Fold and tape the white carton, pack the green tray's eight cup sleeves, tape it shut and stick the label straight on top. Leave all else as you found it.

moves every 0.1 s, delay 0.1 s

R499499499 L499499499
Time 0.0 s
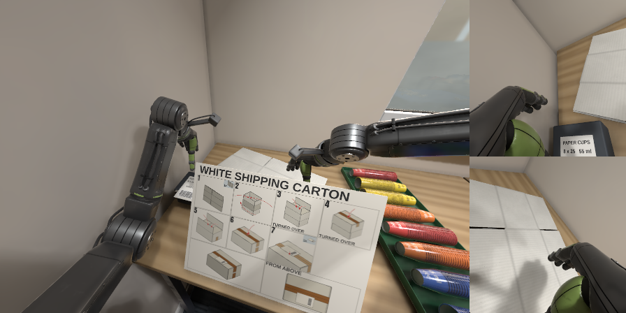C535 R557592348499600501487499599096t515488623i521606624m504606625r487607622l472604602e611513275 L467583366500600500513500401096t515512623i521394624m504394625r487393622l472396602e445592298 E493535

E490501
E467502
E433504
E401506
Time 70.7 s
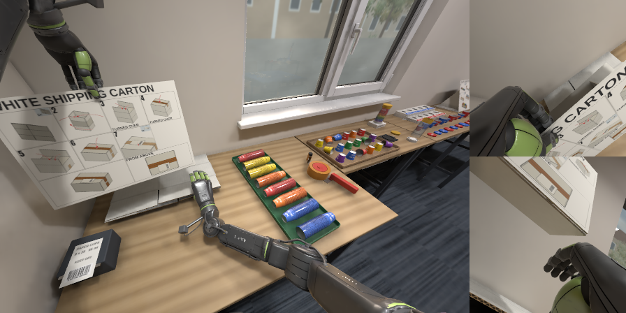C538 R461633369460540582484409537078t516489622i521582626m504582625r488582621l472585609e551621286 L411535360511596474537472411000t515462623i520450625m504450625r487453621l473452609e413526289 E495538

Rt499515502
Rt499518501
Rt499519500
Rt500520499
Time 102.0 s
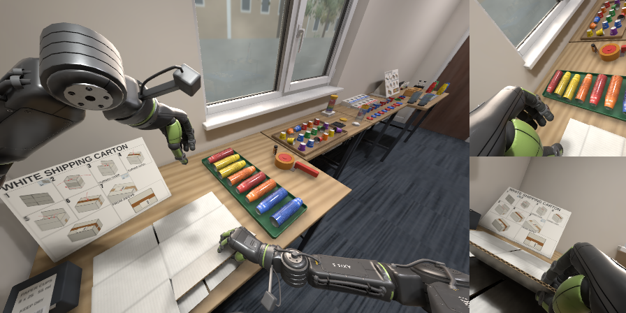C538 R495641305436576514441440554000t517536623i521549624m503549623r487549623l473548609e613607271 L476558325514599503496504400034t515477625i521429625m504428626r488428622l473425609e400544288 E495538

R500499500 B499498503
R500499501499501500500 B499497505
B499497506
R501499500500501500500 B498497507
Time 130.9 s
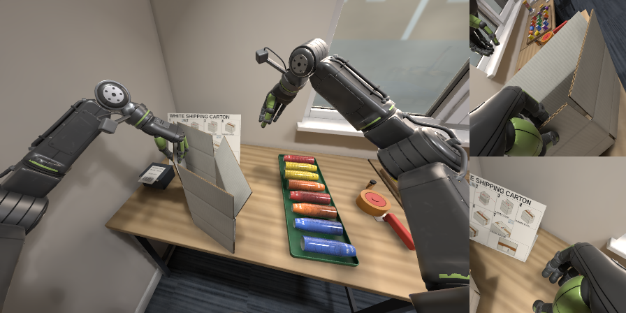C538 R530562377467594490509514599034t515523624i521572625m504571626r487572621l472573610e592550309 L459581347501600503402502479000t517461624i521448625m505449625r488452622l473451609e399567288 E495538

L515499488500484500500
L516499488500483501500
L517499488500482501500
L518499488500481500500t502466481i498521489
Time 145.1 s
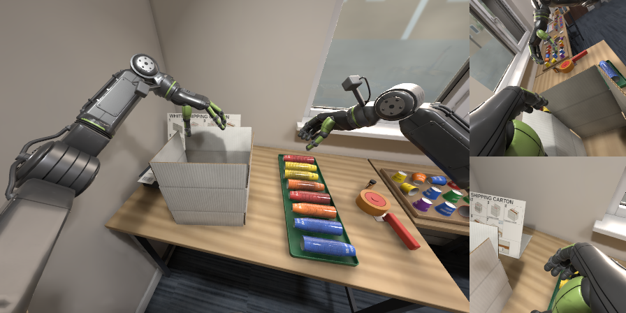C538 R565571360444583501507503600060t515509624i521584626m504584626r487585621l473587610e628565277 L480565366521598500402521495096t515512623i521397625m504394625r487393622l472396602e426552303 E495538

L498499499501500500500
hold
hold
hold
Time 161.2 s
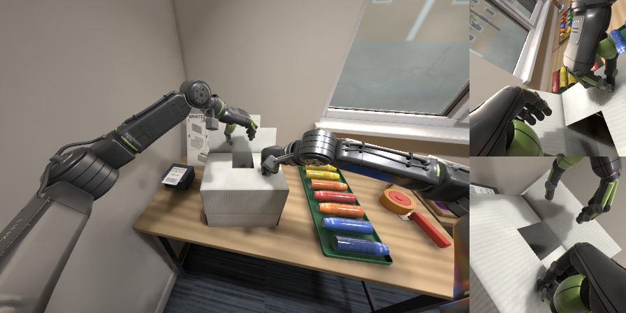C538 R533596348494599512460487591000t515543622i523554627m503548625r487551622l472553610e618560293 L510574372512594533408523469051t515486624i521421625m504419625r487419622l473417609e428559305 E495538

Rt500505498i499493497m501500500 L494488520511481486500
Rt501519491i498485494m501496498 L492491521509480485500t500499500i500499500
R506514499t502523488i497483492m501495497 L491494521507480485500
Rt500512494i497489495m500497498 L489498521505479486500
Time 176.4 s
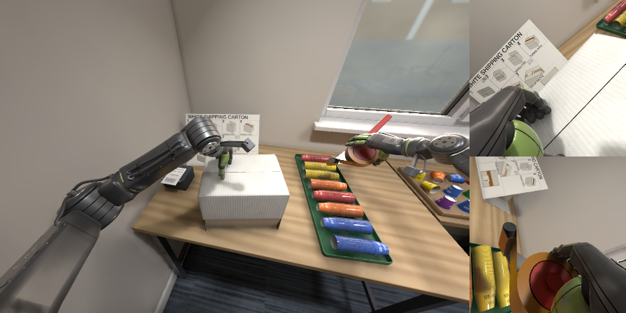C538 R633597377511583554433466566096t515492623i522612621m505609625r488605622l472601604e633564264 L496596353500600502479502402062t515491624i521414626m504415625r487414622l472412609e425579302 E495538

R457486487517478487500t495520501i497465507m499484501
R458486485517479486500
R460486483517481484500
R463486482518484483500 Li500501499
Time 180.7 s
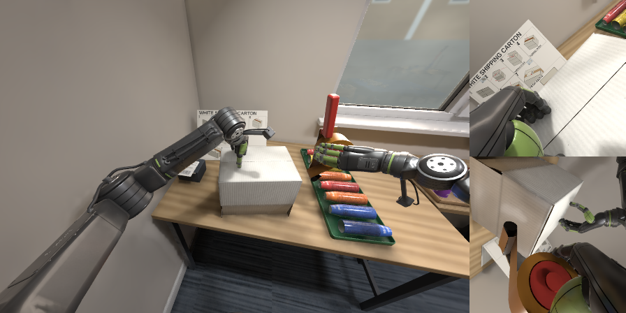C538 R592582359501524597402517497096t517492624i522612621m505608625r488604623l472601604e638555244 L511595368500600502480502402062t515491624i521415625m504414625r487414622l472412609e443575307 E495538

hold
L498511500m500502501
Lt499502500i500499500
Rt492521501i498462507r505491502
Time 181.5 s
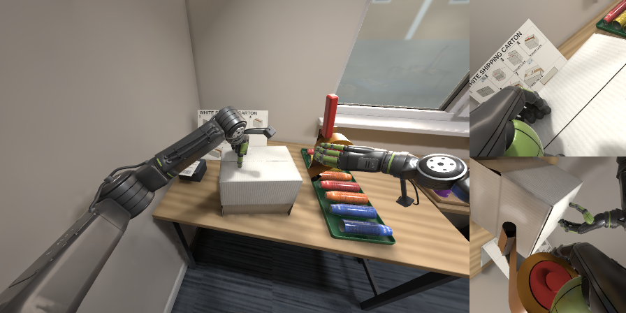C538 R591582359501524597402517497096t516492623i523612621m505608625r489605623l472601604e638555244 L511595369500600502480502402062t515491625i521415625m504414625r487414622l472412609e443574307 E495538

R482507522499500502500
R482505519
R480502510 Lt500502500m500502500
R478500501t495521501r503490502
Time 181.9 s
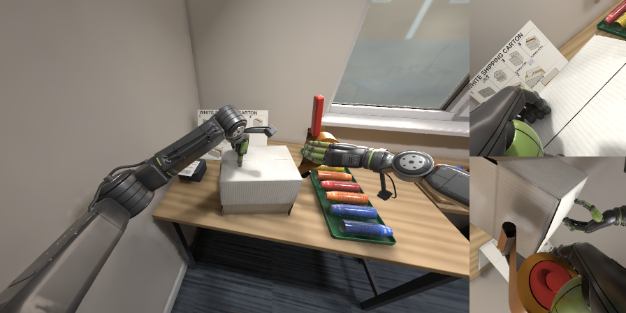C538 R585585367500525597401515496096t516492623i523612621m505608625r489605623l472601604e636562253 L511594368500600502480502402062t514491625i521414625m504414627r487414622l472412609e443574306 E495538

R479498497 Lt500502499m500502499
R484497497
R491497498
L499503499t501501500
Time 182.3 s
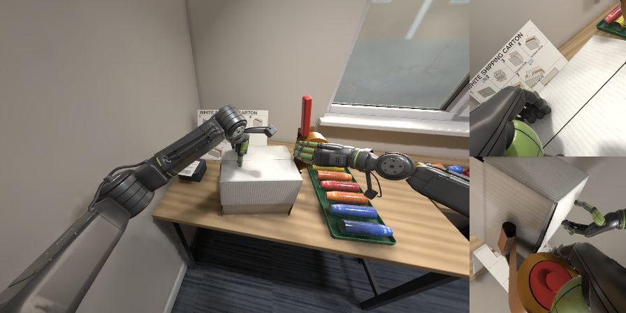C538 R577586368501525597401516497096t515492623i523612621m506608625r489605623l472601604e635564257 L511594368500600502480502402063t514492624i521414625m504415625r487414622l472412609e443574306 E495538

Lm501502500
R497498499t497520501
R497498499500500502500 L499504499
R497498497500499505500 L499507499t501501501
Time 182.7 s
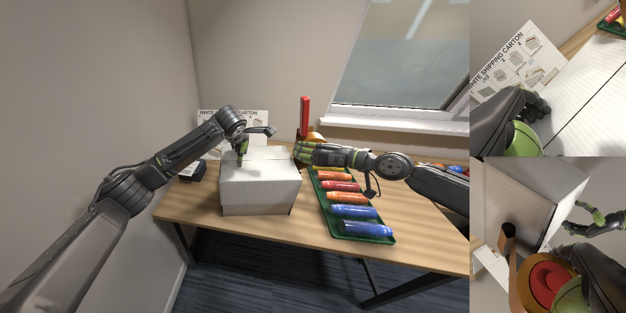C538 R577586368500525597401516496096t515492623i524612622m506608625r490605623l472601604e635564257 L511595368500600502480502402063t514492624i521414625m504415625r487414622l472412609e443574306 E495538

R499497496500499508500 L499510499
R501493497500500510500t499520501i495463506r502490502 L499509498t502500501
R501487499500501509500 L499508498
R499482500500500507500t501520501i494463506r501490502 Lm501500500
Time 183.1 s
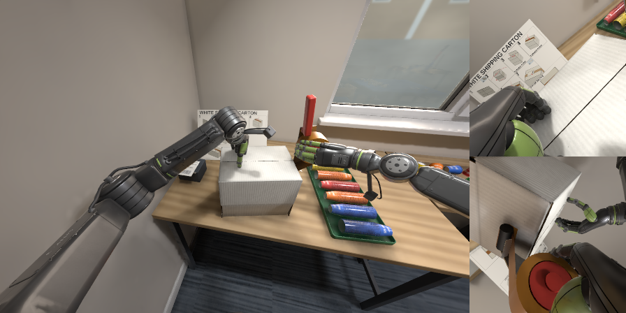C538 R578585367498525597400507496096t514491623i524611622m506608625r490605623l472601604e635564256 L511595368500600502480502402063t514493624i521414625m504416625r487414622l472412609e443575306 E495538

R498479500500500506500 Lt502499500
R496476500500500503500t502521501i494464506m498486500 Lm500499500
R493475500500500501500 Lt503499500m500499501
R491475499500500500500 L499508499t503498501i500501500
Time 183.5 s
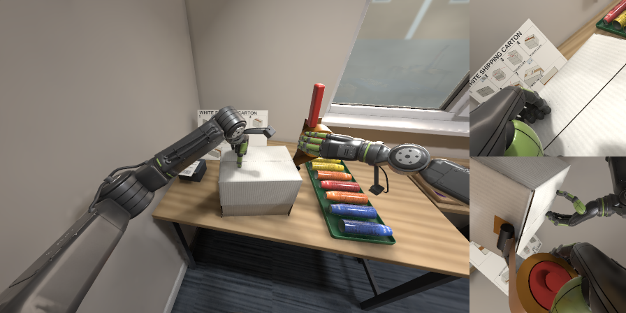C538 R579576368498525597400505496096t515491623i523611622m506608625r490604623l472601604e636563256 L511595368500600502480502402063t514493624i521414625m504416625r487414622l472412609e443575306 E495538

R490475499500500499500t502521502 Lm500498501
R490477499500500498500
R491483499500500497500
R491488500501500497500 Lt503499500
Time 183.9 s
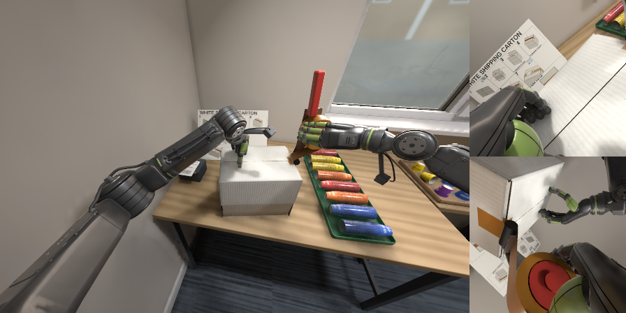C538 R576567367499526597401510496096t522491623i521611622m504607625r489602623l472601604e635563259 L511595368501600501479501402062t515492625i521415625m505415625r487414622l472412609e444574306 E495538

R488494499501500497500t493521501r502493501
R486501499 Lm499498501
R484505499t491521501i499464506m501487501r503494501
R481507498 Lt504498500
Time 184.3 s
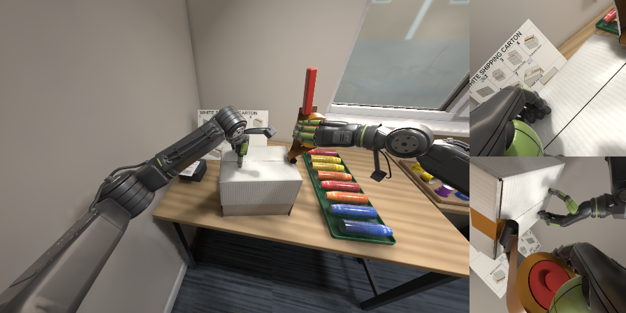C538 R571568367499525597401513496096t522491623i521611622m504607625r488603623l472601604e634564262 L511595368500600502479502402062t514492624i521415625m504415625r487414622l472412609e444574306 E495538

R479506498t490521501i499464507
R478507496
R477507495
R477505497t494521501i498461506r503491502e496502511
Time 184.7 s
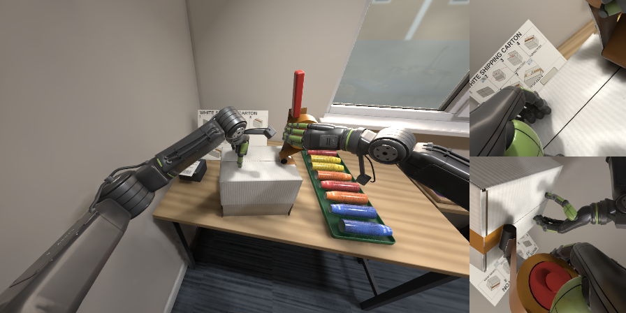C538 R562569366499523597401512496096t516491623i521612622m503608625r488604623l472601604e633566266 L511595368500600502479502402062t514491624i521415625m504414625r487414622l472412609e444575307 E495538

R477505499
R486505500i498463506m502486501 Lt505499500
hold
R499504499
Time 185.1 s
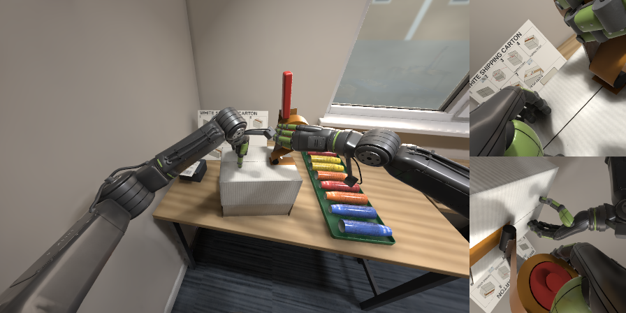C538 R556569366499524597401512496096t515491623i521611622m503608625r488605623l472601604e631567270 L511596369500600502479502402062t514491624i521415625m504414625r487414622l472412609e444575307 E495538

Lt505499501
L499507500t505505501i500494500m499493501r500494500l500498500
L499499500t506515500i500487500m499483500r500487500l500491497
L499490497t506518500i500488500m499481500
L499485481t500511499m500483499l500493497
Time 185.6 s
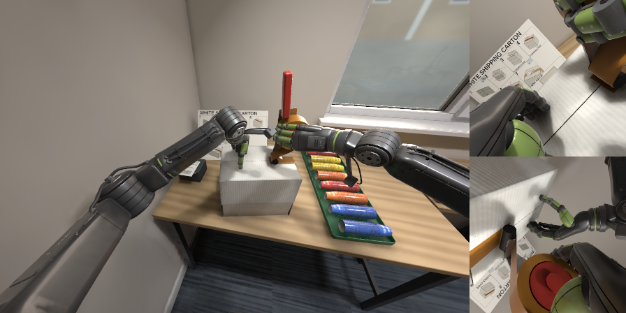C538 R556569366499524597401511496096t515491623i521611622m503608625r488605623l472601604e631567269 L511594368500600501480501402087t520504625i521404626m503400626r487403622l473405607e444574306 E495538

L500485462501500499500t496501500m501499500
L501493454504500498500m501505500
R499504498 L504499457508501496500t497498500e484506497
L509506464514501493500m500503500e479508495
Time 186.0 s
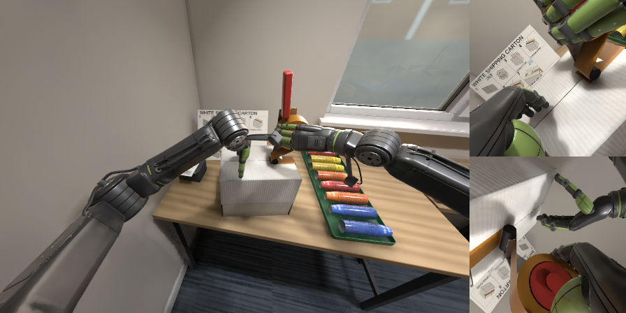C538 R555569366499524597401511496096t515491623i521611622m503608625r488604623l472601604e631567269 L512591352502600506480507402090t516506625i521402625m504399625r487402622l472402605e440576305 E495538

Rt496521501m503486501r502491502 L513511471520502490500e485520492
L519515477526503486500m500501500e490538486
R497504499499500497500 L524518484530503484500
R482503497499500493500 L526518489531503484500
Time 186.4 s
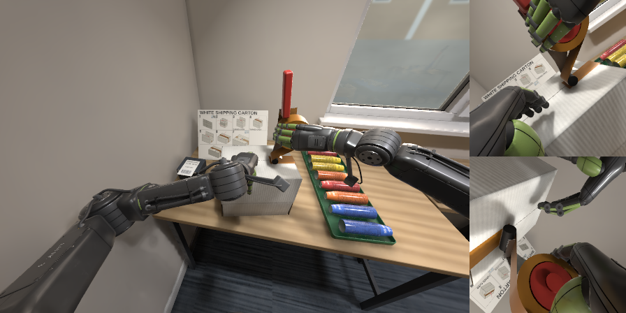C538 R555569366499523597401512496096t515491623i520611622m504608625r488604623l472601604e631567270 L522597342522587544482548414088t515505624i521402625m504401625r487402622l472402605e432590300 E495538

R466501495499500488500 L526518494530503484500
R453500495499501484500 L523519499526503486500e506535481
R444500497499501481500e461500556 L519521502522503489500e508527484
R439501498500500480500e451493558 L512518502514502493500
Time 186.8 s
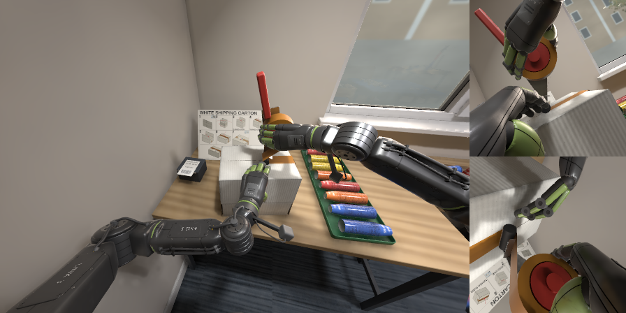C538 R537567365504523597405531497096t514491623i520611622m504608625r488604623l472601604e619568288 L532604342540557572491580441088t515505624i521402625m504401625r487402622l472402605e434605292 E495538

R438502497500500480500 L504514500
R439504496499500480500t499521501i499465506 L500509499
R439505496499500480500 L499507499
R441506496500500481500i498464506m501486501r501490502 L499506500
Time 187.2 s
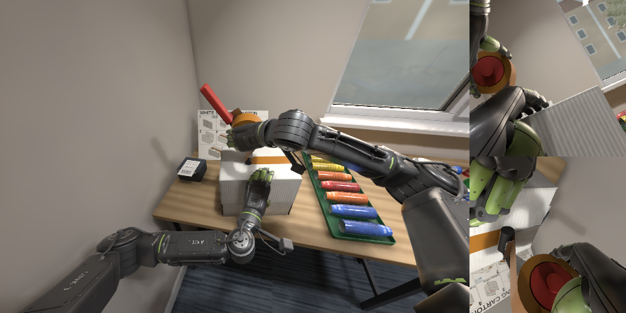C538 R514567364510521597416555497096t511491623i522611622m505608624r489605623l472601604e601564306 L534608342542552574493583445090t515505624i521401625m504398625r487398621l472402605e435608289 E495538

R443507496500500481500t503521502i497463506 Lm500505500r500505501
R449507496500500483500t504521502i497465506r500489502 Lr500506501
R456507495499499486500 Lm500507501r501507501
R473505496499499492500t505521502i496463506m500486501r500490502 Li500503501m500508501r500508502
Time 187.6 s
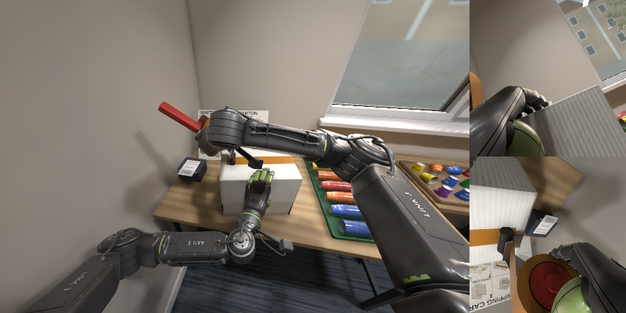C538 R489569363516516597436577498096t512491623i523610622m505608624r489605622l472601604e566555317 L535608342542552575493584446091t515505624i521400625m504398625r488397621l472402605e436609289 E495538

R490503497 Lr500509502
Lm499509501r500509502
Lm499509501r500510501
R500502500499500501500t505522502i496464506 Li500503500m499510501
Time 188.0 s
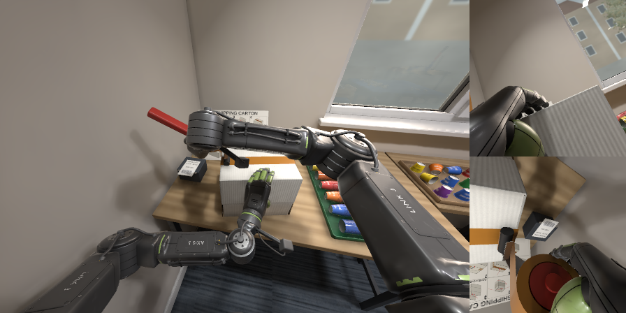C538 R486569362516515597439579498096t514491623i522610622m505608624r488604623l472601604e563554317 L535608342542551575493584446090t515505624i521401626m504399625r488398621l472402605e436609289 E495538

R489504499499500498500 L499509500r500510501
R476505499500500494500 L499513500r500510502
R472505501i497463506m500486501 L499514500m500510500
R477505505499500499500 L499512501497500501500i499503501r500512502
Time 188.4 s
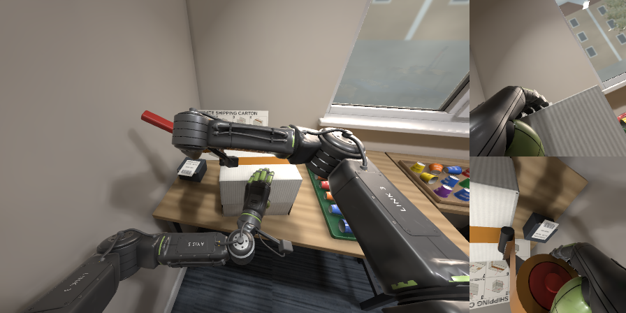C538 R478570363517514597444583498096t518491623i521611622m505608625r488604623l472601604e553553317 L535609342542550575493585447091t515505624i522400625m504398625r488397621l473402605e436610289 E495538

R488506506i498464506r501492502 Lm499513501r500514502
R495508502 Lm499514501
R500510499t496521501r502494501 L500511501m499514501r499515502
R504510499 Li499505501m499515501r499515502
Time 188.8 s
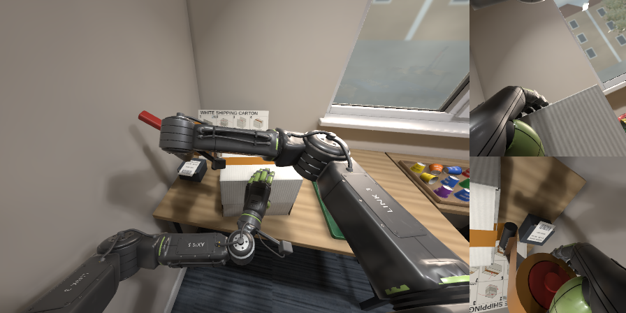C538 R474574364518515597444583497096t521491623i521611622m504607625r488603623l472601604e550554317 L535608342542550576493585448091t515505624i521400625m504398625r488398621l473402605e436609289 E495538

R510507500t494521501 Lr500516502
R514504500 Lm499516501r500517502
R513505500t492521501m501486501
R511509501 Lm499516501r500517502
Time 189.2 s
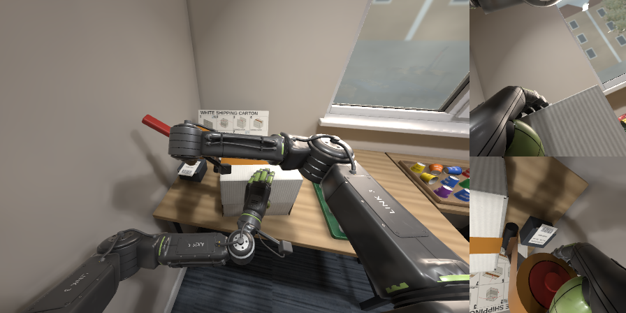C538 R478578364516515598443582497096t521492624i519612621m503608624r487603623l472601604e555557318 L535608342543549576493585448090t515505624i521401625m504399625r488399621l473402605e436609289 E495538

R509508502t491521501i501463507 Lm499516500r499517502
R508504502 Lm499517500r499518502
Rt491521501m503486502r504492502 Li500504500
Lm499517500
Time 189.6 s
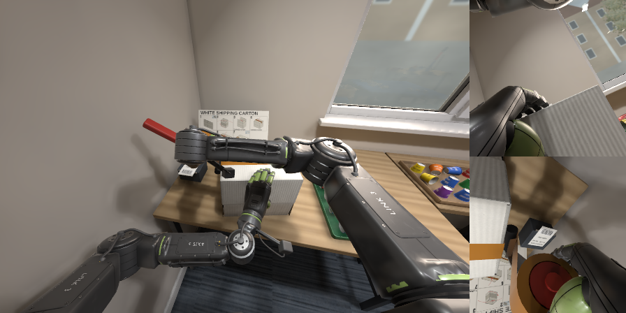C538 R478580363515515598442581496096t518492624i520612621m503608624r487604623l472601604e556559318 L535608342543549576493585449089t515505624i521402625m504400625r487399621l473402605e437609289 E495538

R507501503t491521501m504485502 Lr500518502
R506506502 Lm499517500
R506513502 Li499503501r500518501
R506516501
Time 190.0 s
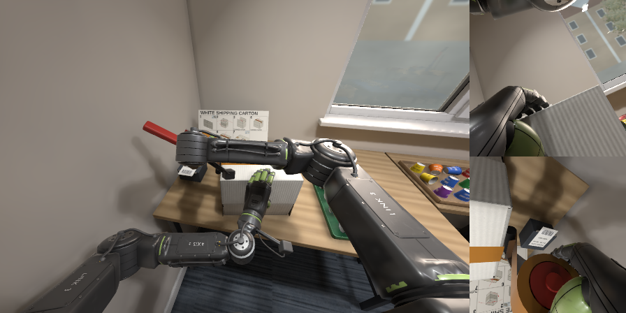C538 R479582364515515598442581496096t515492624i520612621m504609625r488605623l472601604e556560318 L535608342543549576493585449088t515505624i521403625m504401625r488400622l473402605e437609289 E495538

R506514501 Lm499517500r499518501
R501509501500502498500t493521501i500461507r502490502 Li499502501
R494503501500501499500
R492495501500501503500 Li500501500
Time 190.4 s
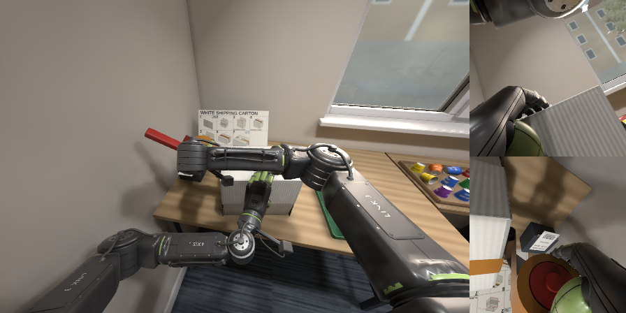C538 R477587364516515597441581497096t513492623i522611622m506608625r489605622l472601604e554563318 L535608342542549576493586449088t515505624i520403626m504402625r487401621l473402605e436609289 E495538

R492486500500501508500t496521501i498463506
R498475499499500512500
R504465499499500514500t498521501m500485501e515489502 Li500501500
R507457500500500514500i497465506
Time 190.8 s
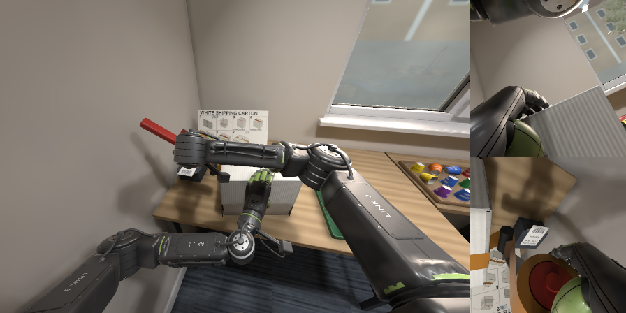C538 R475577364514519597429570497096t513492623i523611622m506608625r489605622l472601604e557560318 L535608342542549576493586449088t515505624i521403625m504402625r487401621l473402605e436609289 E495538

R506454500500500512500t499521501m499485501 Li500501500
R505452501500500509500 Li500500501m500516500
R504454501500500506500
R502469500501501504500
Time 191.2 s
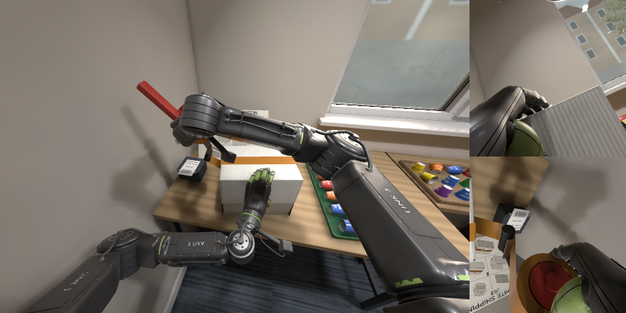C538 R477557364511521597420560496096t516492623i522611622m506608625r489605623l472601604e560552317 L535607342542549576493586449088t515505624i521402626m504402625r487401621l473402605e436609289 E495538

R501487499t498521501 Li500500499
R500498499500500500500 Lr500517502
hold
hold
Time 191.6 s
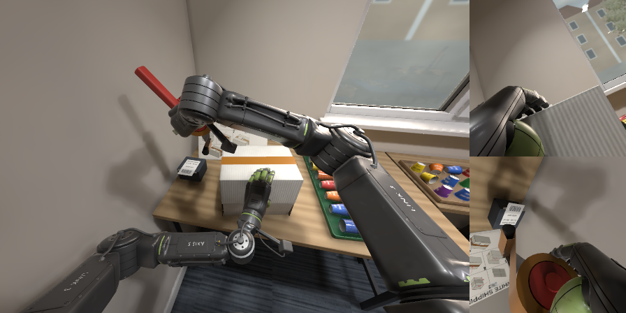C538 R477554364511521597419559496096t517492623i522611622m506608625r489604623l472601604e559551317 L535607342542549576493586449088t515505624i521402625m504402625r488401621l473402605e436609289 E495538

R501498500
hold
R507499500500501503500 L499511501
R522502499499504509500 L499506501
R537503499498508515500 L499503501m499516500
R547503500498510518500 L500504501m499514500r499516501
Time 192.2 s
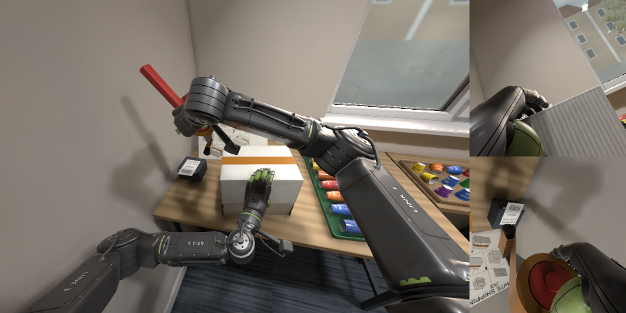C538 R484555364513524596414551499096t517492623i522611622m506608625r489604623l472601604e568555317 L535606342542550576492585448087t515505624i521402625m504404626r488403622l473402605e436609289 E495538

R551503499497512520500 Lm499512500
R553504498497514520500 Lm499510500r500512500
R553504499497515520500 Lm499509500r500511500
R555504499497516520500t495521501i498463506 L498507500m499508500r500510500
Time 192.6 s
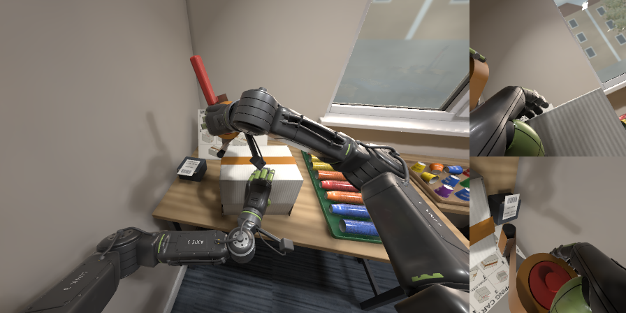C538 R503557363521532592405528512096t518492623i522611622m506608625r489604623l472601604e582563314 L535606342542551575493585447086t515505624i521402625m504406626r487406622l472402605e436608289 E495538

R555504499497517519500 Lm499507500r500509500
R555504499496518518500i498464506e537512478 Lm500506500r500508500
R554505498496519518500e535510476 Lm500505500r500507501
R554506497497520518500e531510475 Lm500505500r500507501
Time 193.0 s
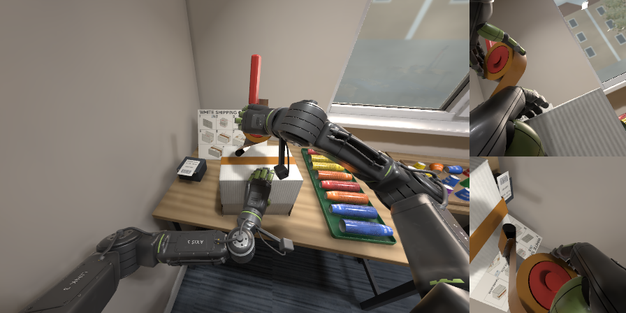C538 R528560363532545584407500536096t518492623i522611622m506608625r489604623l472601604e600571305 L534606342542551575492584447086t515505624i521402625m503406626r487405622l472402605e435609289 E495538

R554508497497521517500e529509474 Lm500504500r500507501
R553508497497522516500 Lr500507501
R552508496498523515500 L498502499m500504500r500506501
R551511495498524515500 L498493496e500496504
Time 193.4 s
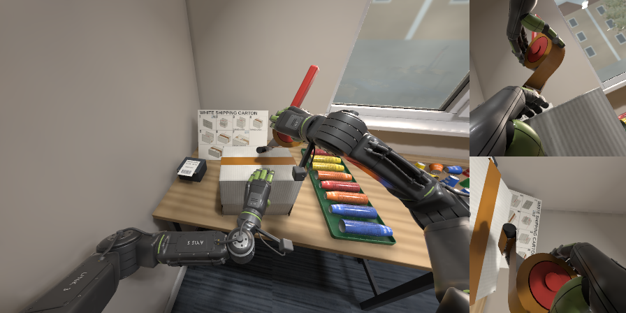C538 R553565362542559569425479563096t518492623i522611622m506608625r488604623l472601604e614576293 L534607342542551575493584447087t515505624i521402625m504404625r487404622l472402605e435609289 E495538

R550512495498524515500 L498484494t500490500i500511500m500502500r500502500l500503502e500493506
R550512494498525515500 L497479495499501499500t500488500i500513500m500499500r500498499l500505502e499493505
R549512493499526515500 L496478496499501498500t500489500i500512500m500497500l500506503e497493505
R547514492499526514500t494521501r502492501 L495480497499501498500t500489500i500512500l500509503e497492505
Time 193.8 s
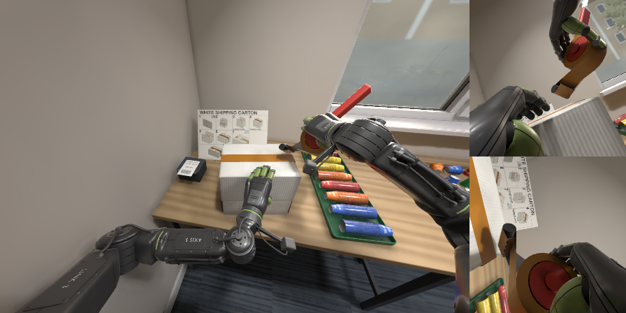C538 R576572359549572550460468586096t518491623i522611622m506608625r488604623l472601604e622577282 L534601340543552574493583445073t515497625i521411625m504406625r487406622l472404607e434606290 E495538

R547516492500526514500 L496480497500501498500t500490500i500506500r500499500l500510502e497492505
R546517492501527514500 L496481496500501498500t500497500i500505500l500507501
R545518492501528514500 L496482496500501499500t500498500l500504500
R542518491502528514500e507498486 L496482497500501499500t500498500l500504500
